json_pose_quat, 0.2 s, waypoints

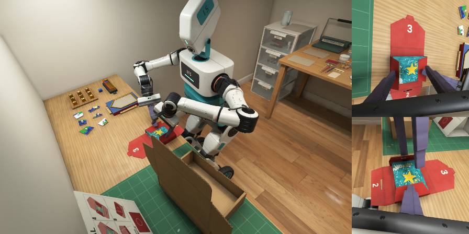R 432 91 893, 12 64 -76, 98 -18 0, 0. L 434 180 935, 16 -40 -90, 34 -84 43, 90. Base. Camera 670 909 1683, -31 -68 -66, -88 46 -7
{"right": {"position": [0.432, 0.091, 0.893], "rotation": [0.221, -0.721, -0.599, -0.269], "gripper": 0.000}, "left": {"position": [0.434, 0.180, 0.935], "rotation": [0.218, 0.957, 0.186, 0.041], "gripper": 0.090}, "base": [0.000, 0.000, 0.000]}

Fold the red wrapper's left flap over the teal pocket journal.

{"right": {"position": [0.432, 0.089, 0.890], "rotation": [0.218, -0.723, -0.600, -0.265]}, "left": {"position": [0.444, 0.166, 0.926], "rotation": [0.169, 0.963, 0.209, 0.039]}}
